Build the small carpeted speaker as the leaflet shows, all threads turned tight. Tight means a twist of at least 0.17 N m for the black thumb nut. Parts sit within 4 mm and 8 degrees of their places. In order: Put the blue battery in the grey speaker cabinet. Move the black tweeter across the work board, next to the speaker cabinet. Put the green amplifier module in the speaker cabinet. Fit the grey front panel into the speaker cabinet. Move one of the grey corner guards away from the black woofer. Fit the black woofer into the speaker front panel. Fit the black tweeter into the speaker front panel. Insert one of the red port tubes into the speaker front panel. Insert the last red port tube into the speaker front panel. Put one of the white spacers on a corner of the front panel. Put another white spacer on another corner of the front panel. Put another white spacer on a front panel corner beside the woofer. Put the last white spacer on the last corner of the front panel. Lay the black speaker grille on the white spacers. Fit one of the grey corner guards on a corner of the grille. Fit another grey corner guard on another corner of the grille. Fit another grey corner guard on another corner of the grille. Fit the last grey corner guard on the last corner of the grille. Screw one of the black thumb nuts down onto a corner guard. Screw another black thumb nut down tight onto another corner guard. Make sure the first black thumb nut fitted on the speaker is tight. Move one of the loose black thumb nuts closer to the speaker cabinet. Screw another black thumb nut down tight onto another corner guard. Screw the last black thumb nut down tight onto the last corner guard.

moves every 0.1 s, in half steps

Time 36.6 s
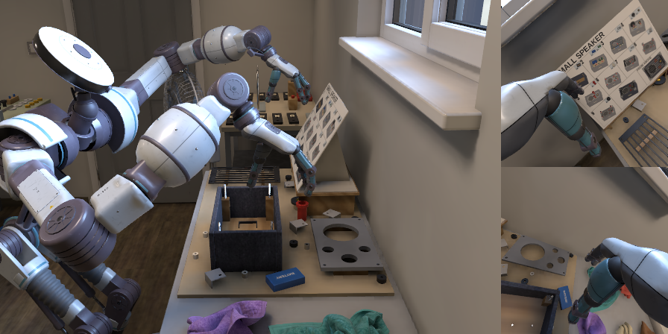C522 R512619512500600501596500472119t521486652i530630654m506630655e408622459 L528610694500600500404500527119t521514652i530370654m506370654e409580763

hold
R500496500 L500496500
R500488500e496482498 L500488500e498488500
R498476500e492464496 L498476500e496474500
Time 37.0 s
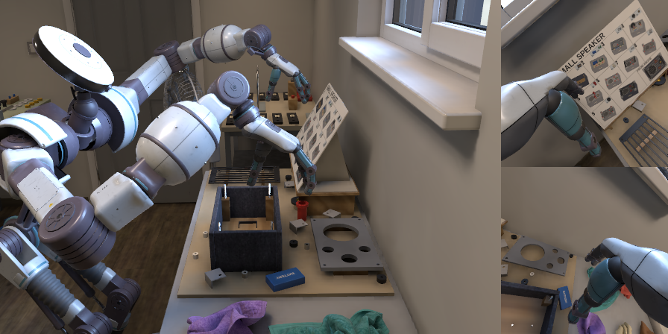C522 R512617512500600500596500472119t521486652i530630654m506630655e408621459 L529608694500600500404500527119t521513652i530370654m506370654e409579763

R498462500e490452496 L498464500e494460498
R498454500500500498500e492450500 L498456500e494454498
R500446500e494444502 L498448500500500498500e494448496
R500448500e494444502 L500448500e494448496
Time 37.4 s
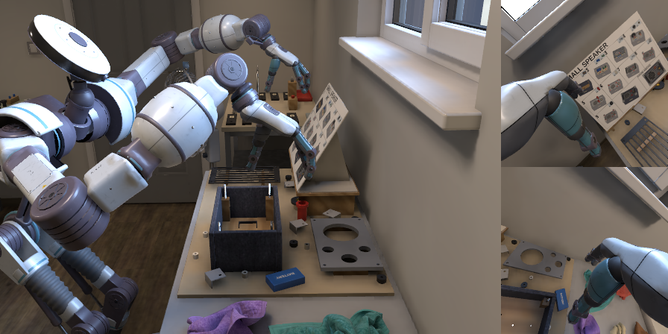C522 R512606512501600500596499472119t521486652i530630654m506630655e406610458 L528598694501600500404501527119t521514652i530370654m506370654e408569762

R500456500e494450502 L500456502e496452498
R500458500e492452502 L500458502e496452498
R500456500e492450502 L500456500e496450498
R498456500e492448502 L500456500e496448498
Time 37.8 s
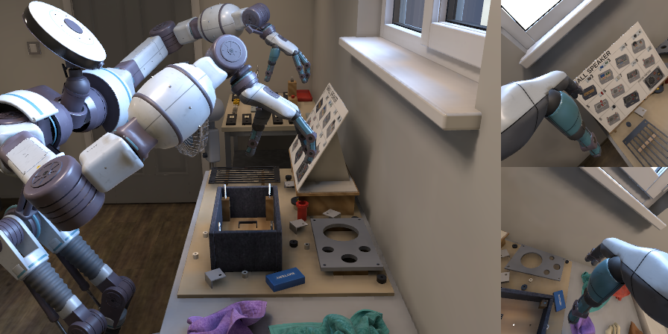C522 R512597512501600500596499472119t521486652i530630654m506630655e405599459 L528588694501600500404501527119t521514652i530370654m506370654e407559762

R498450500e492444502 L498450500e494444496
R500452500e492448502 L498452500e494446496
R500456500500500498500e492452502 L498458500e494450498
R500460500e490452502 L500460500e494450498
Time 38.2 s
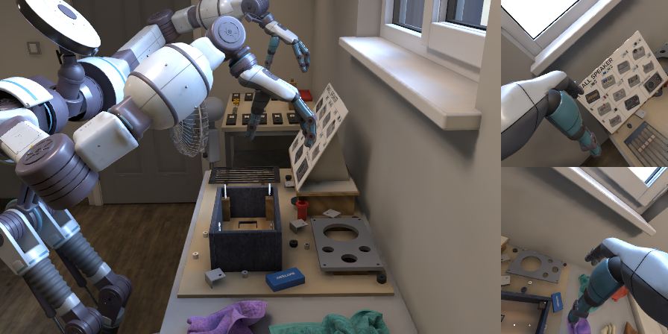C522 R512587513502600500596498472119t521486652i530630654m506630655e403588459 L528578694501600500404501527119t521514652i530370654m506370654e406547761

R498456500e490448504 L500456500e494448498
R498454500e490446504 L500454500500500498500e492444498
R498452502e488444506 L498452500e490442498
R498456500e486442506 L498456500e492440496
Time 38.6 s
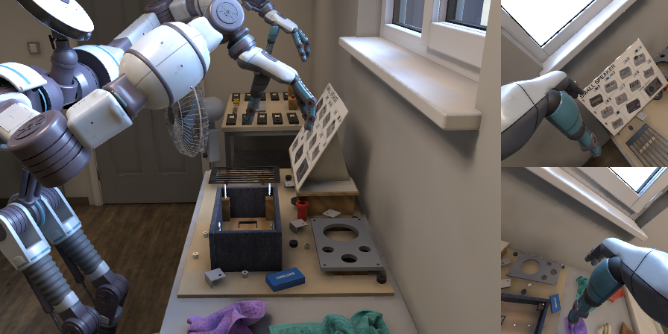C522 R512577513502600500596498472119t521486652i530630654m506630655e401576460 L527568694502600500404502527119t521514652i530370654m506370654e405535760

R500456500e484442506 L498456502e492438496
R500456500e484440508 L500456502e490436494
R500456500e484442510 L500456500e490436492
R500464500e482448511 L500464500e492438492
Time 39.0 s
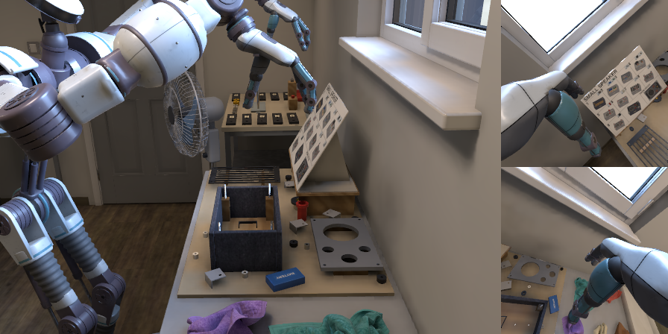C522 R511567513502600500596498472119t521486652i530630654m506630655e398564462 L527559694502600500404502527119t521514652i530370654m506370654e403522759

R500470500e480448513 L502468500e494440492
R502478498500500500500e478448515 L504476500500500500500e494438490
R504492498500500502500e482462513 L504490500500500502500e498454490
R506510498e492486508 L504506498
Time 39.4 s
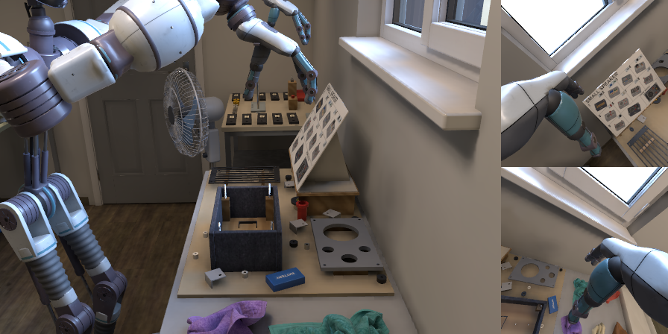C522 R512564513501600500596499472119t521486652i530630654m506630655e394553465 L528555694500600500404501528119t521514652i530370654m506370654e402509757

R506518498500500502500 L506512500500500502500
L506502500
hold
hold
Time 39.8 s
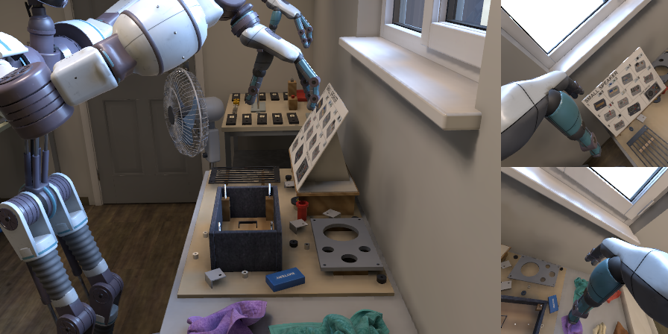C522 R513566512500600500596500472119t521486652i530630654m506630655e394554466 L529557694500600500404500528119t521514652i530370654m506370654e403509756

R494492502
B501498502
B503494505
B506488511
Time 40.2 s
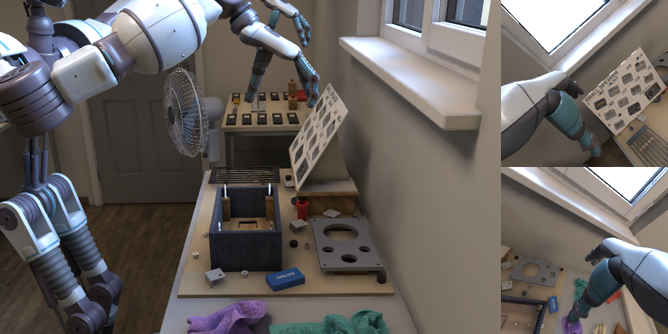C522 R513565513500600500596500473119t521486652i530630654m506630655e395554465 L528557695500600499404500527119t521514652i530370654m506370654e402509755

B509482517
B512476522
L498494494 B514471525
B515468528
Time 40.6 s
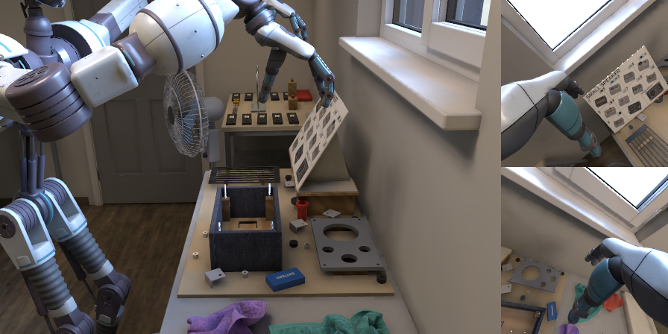C522 R522565513500600500598500480119t521486652i530630654m506630655e405554459 L524556696500600499402500520119t521514652i530370654m506370654e395509749

B517466531
B518465533
B518464533
B518465532
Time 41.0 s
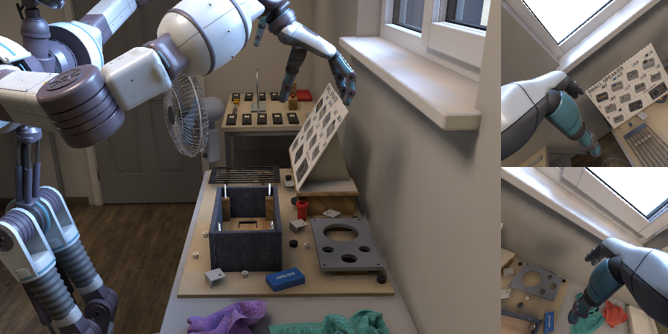C522 R534566516500600500599500489119t521486652i530630654m506630655e423554450 L519557697500600500401500511119t521514652i530370654m506370654e385509739

B517467531
B515470528
B513474524
B511479520
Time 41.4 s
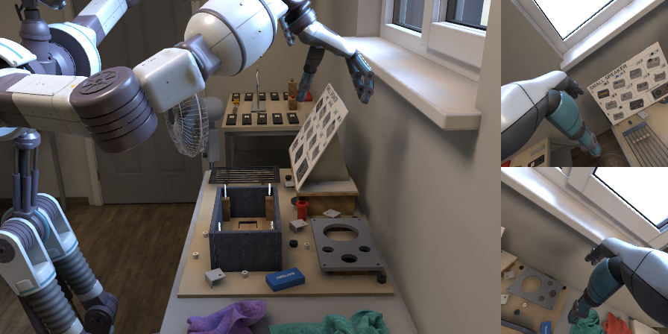C522 R544566518500600501600500497119t521486652i530630654m506630655e439554444 L514556698500600500400500503119t521514652i530370654m506370654e377509728

B508484515
B505489509
hold
hold
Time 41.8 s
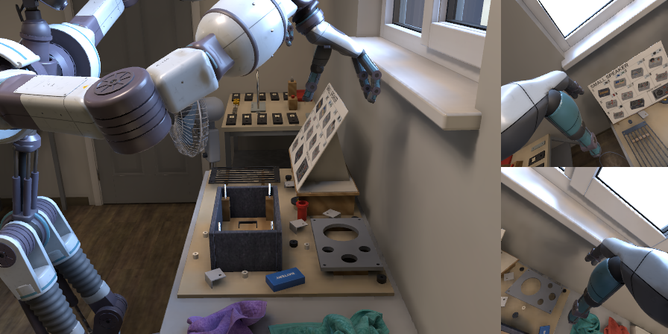C522 R547566519500600501600500499119t521486652i530630654m506630655e445554442 L513556698500600500400500501119t521514652i530370654m506370654e375509724

hold
hold
hold
hold
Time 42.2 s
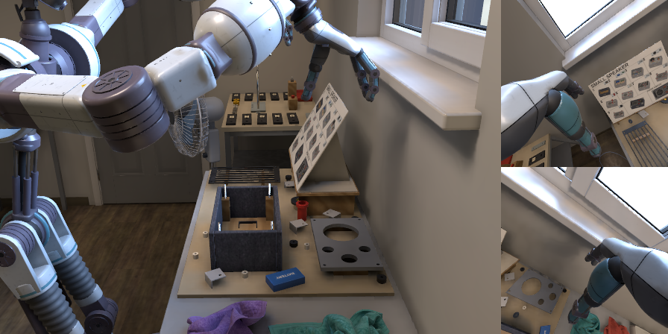C522 R546565520500600500600500499119t521486652i530630654m506630655e445553442 L513556699500600500400500501119t521514652i530370654m506370654e375509725

hold
hold
hold
hold
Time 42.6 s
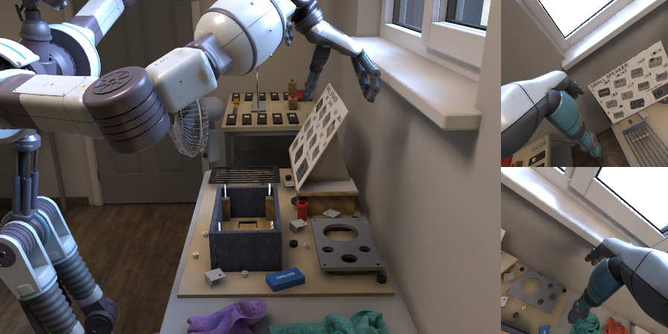C522 R546565519500600500600500499119t521486652i530630654m506630655e445553442 L513556698500600500400500501119t521514652i530370654m506370654e375509724

hold
hold
R500502500502500500500
R497504503504500501500
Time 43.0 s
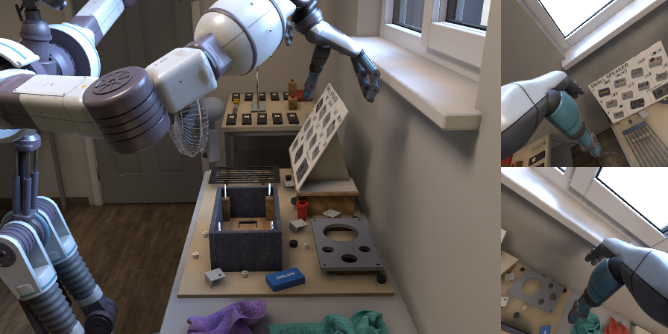C522 R546566520500600501600500499119t521486652i530630654m506630655e445554442 L513556698500600500400500501119t521514652i530370654m506370654e375509725

R494506507505498503500
R493508511507498504500e497502495
R490510514511498505500e496502493
R488512516513498505500e494504492
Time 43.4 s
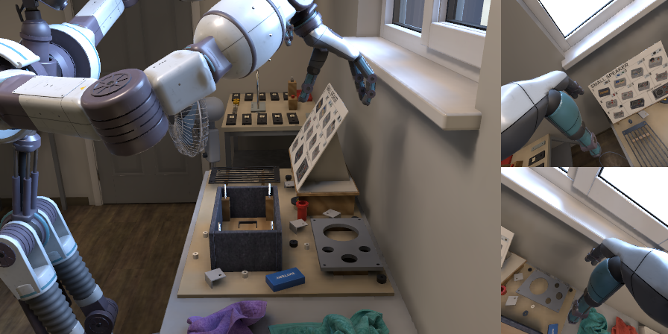C522 R544568522497600508600503501119t521486652i530630654m506630655e444554441 L513556699500600500400500501119t521514652i530370654m506370654e375509725

R485514519517498508500e494508492
R483516520518498509500e492508490
R480520524522498512500e493510488
R479514528524498512500e491510487
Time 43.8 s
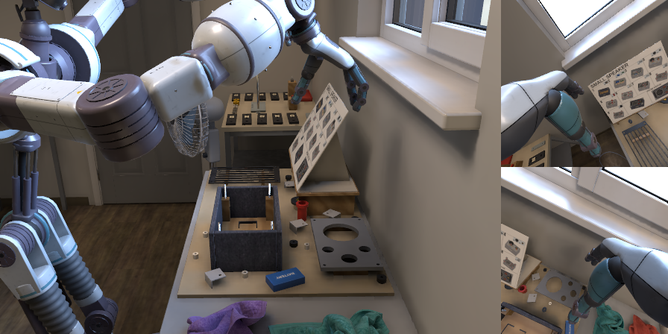C522 R540571528490597521599510503119t521486652i530630654m506630655e443556439 L513556698500600500400500501119t521514652i530370654m506370654e375509724

R476512529528498513500e489512487
R472510530530498514500e487512484
R469510532531498516500e485514484
R467508533534500519500e487516484
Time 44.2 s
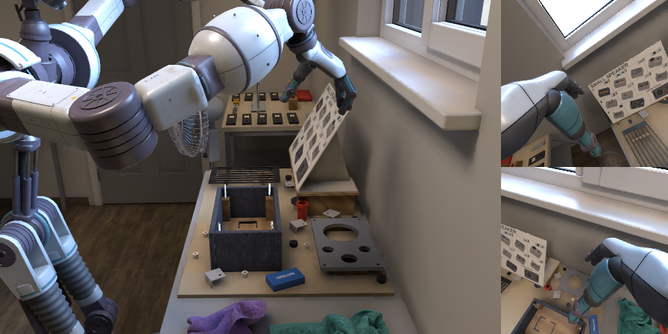C522 R534573536479589541598519508119t521486652i530630654m506630655e440559436 L513556698500600500400500501119t521514652i530370654m506370654e375509724

R467502533536502521500e484514482
R463502532538502522500e484516480
R463492532541502525500e483518479
R464486530543504527500e480518481
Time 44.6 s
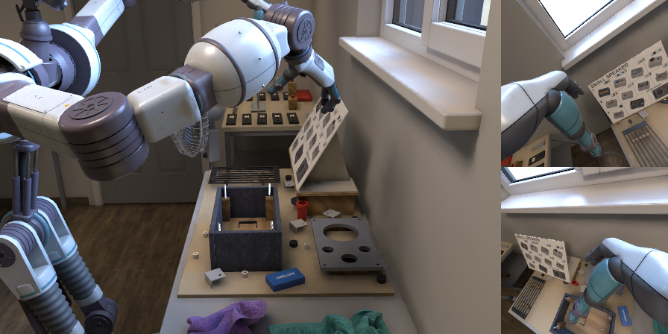C522 R526571544467570564594532514119t521486652i530630654m506630655e437562432 L513556699500600500400500501119t521514652i530370654m506370654e375509725

R465478526544506530500e479516478
R468474523546508530500e479518478
R471472517545510534500e477522478
R474460512547510534500e475518477
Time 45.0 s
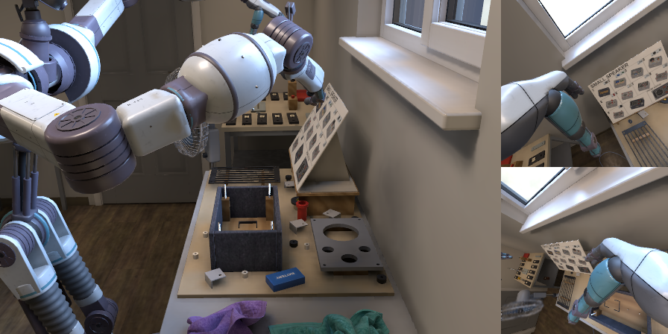C522 R519563549459537583586547521119t521486652i530630654m506630655e433565428 L513556698500600500400500501119t521514652i530370654m506370654e375509725

R480456507549512537500e475516477
R486460499550514541500e473520477
R492454492551514544500e473518477
R498452483551516546500e471516476
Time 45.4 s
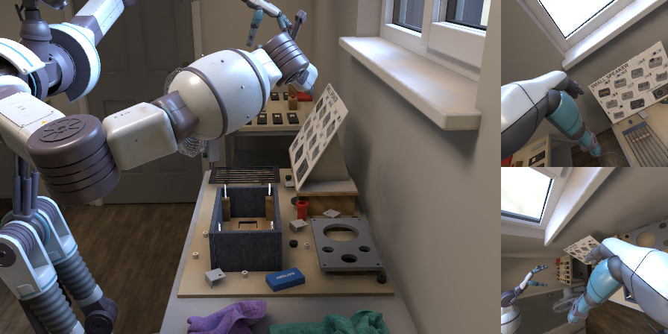C522 R516552549463493593572561533119t521486652i530630654m506630655e427568423 L513556698500600500400500501119t521514652i530370654m506370654e375509725

R508456475550516549500e471518476
R517456465550518549500e470518478
R523462456549518551500e468518478
R530468448548518555500e467516477
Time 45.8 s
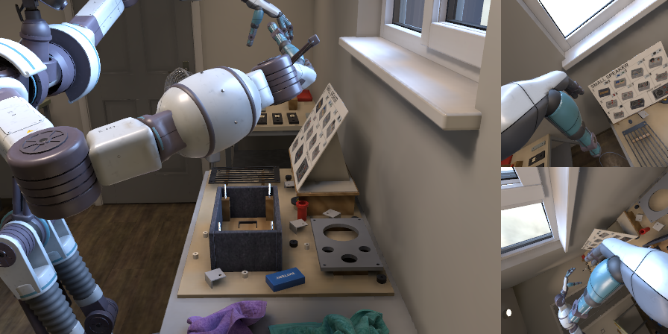C522 R521541541486451586552570549119t521486652i530630654m506630655e421572418 L513556699500600500400500501119t521514652i530370654m506370654e375509725

R536478439550518558500e467514477
R542488432550520558500e465514477
R545500429547520559500e464514479
R548512423547520561500e464512479
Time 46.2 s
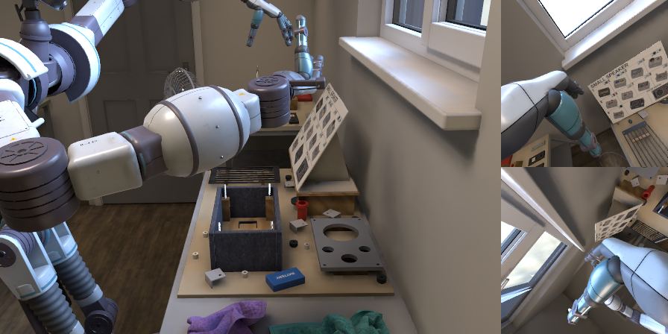C522 R531538525523426563530567567119t521486652i530630654m506630655e414574414 L513556698500600500400500501119t521514652i530370654m506370654e375509725

R549522419547520561500e466510479
R547538417547520561500e466510479
R544544416545518561500e466508481
R540552415544518563500e463506483
